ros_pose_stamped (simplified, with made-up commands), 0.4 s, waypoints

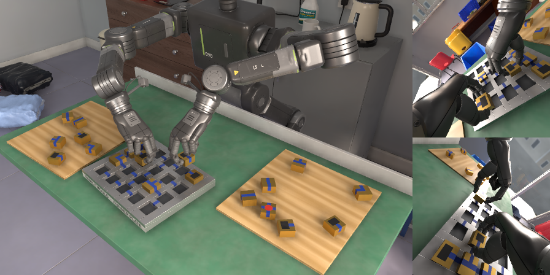R 574 146 52, 0 0 -100, 3 100 0, 31, tips 15 24 124, 24 69 126, 7 69 125, -10 43 56, -22 42 51. L 519 265 83, 0 0 -100, -100 3 0, 31, tips 15 -23 125, 24 -69 126, 6 -69 125, -10 -43 56, -22 -42 51. Base. Camera 1071 874 704, -59 -57 -57, -69 72 0
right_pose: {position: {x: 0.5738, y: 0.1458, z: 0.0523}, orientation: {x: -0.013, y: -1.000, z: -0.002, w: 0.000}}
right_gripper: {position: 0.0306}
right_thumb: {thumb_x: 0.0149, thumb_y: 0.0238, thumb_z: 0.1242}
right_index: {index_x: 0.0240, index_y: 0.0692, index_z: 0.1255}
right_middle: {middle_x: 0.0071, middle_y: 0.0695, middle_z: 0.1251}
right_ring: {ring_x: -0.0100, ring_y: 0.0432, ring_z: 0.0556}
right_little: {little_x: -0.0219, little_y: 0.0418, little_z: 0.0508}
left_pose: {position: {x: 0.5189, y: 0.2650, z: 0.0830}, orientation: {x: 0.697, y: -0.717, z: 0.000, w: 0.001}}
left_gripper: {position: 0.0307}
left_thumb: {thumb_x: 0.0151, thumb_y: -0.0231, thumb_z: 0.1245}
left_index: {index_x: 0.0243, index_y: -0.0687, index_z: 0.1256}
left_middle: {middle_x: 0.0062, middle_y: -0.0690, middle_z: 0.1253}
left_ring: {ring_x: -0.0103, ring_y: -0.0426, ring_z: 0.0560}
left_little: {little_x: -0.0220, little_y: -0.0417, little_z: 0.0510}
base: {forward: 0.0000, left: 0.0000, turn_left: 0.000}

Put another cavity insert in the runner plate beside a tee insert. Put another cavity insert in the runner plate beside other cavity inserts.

right_pose: {position: {x: 0.5739, y: 0.1457, z: 0.0435}, orientation: {x: -0.013, y: -1.000, z: -0.002, w: 0.000}}
right_gripper: {position: 0.0152}
right_thumb: {thumb_x: 0.0177, thumb_y: 0.0467, thumb_z: 0.1182}
right_index: {index_x: 0.0226, index_y: 0.0584, index_z: 0.1227}
right_middle: {middle_x: 0.0065, middle_y: 0.0595, middle_z: 0.1213}
right_ring: {ring_x: -0.0097, ring_y: 0.0427, ring_z: 0.0558}
right_little: {little_x: -0.0216, little_y: 0.0418, little_z: 0.0508}
left_pose: {position: {x: 0.5188, y: 0.2649, z: 0.0838}, orientation: {x: 0.697, y: -0.717, z: 0.000, w: 0.001}}
left_gripper: {position: 0.0159}
left_thumb: {thumb_x: 0.0161, thumb_y: -0.0421, thumb_z: 0.1195}
left_index: {index_x: 0.0223, index_y: -0.0587, index_z: 0.1226}
left_middle: {middle_x: 0.0062, middle_y: -0.0610, middle_z: 0.1223}
left_ring: {ring_x: -0.0105, ring_y: -0.0429, ring_z: 0.0558}
left_little: {little_x: -0.0214, little_y: -0.0413, little_z: 0.0514}
base: {forward: 0.0001, left: 0.0001, turn_left: 0.000}
